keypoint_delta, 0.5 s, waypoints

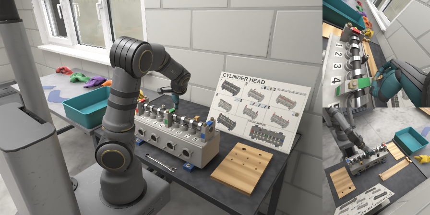R 42 459 919, 0 100 0, 0 0 100, 2, tips 13 29 90, 16 50 92, 6 37 54. Base. Camera 1433, -2 44 90, 100 5 0

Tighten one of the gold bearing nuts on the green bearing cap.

R500501500496499505505499495t505526480i507473475m500500500 B500500500
